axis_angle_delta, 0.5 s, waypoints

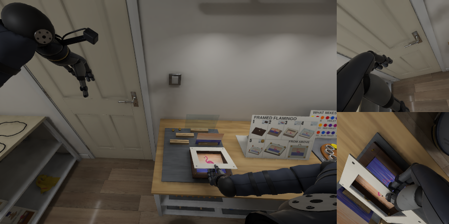R 362 -369 109, 89 -27 -36, -39 -6 -92, 0, tips 16 41 124, 22 53 126, 4 52 125, -13 49 121, -27 48 109. L 609 143 580, 0 0 -100, -100 0 0, 96, tips 15 12 123, 21 -106 124, 4 -106 125, -13 -107 122, -28 -104 102. Base. Camera 131 -24 815, 72 -21 -66, -28 -96 0

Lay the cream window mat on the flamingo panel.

right position: 0.0 0.1 -1.1; rotation: 0.63 -0.60 -0.49 0.2; thumb: -0.4 2.6 -1.3; index: -0.3 -2.2 -1.1; middle: 0.0 -0.4 -0.2; ring: 0.1 -0.4 -0.2
left position: 0.0 0.0 0.0
base: 0.0 0.0 0.0
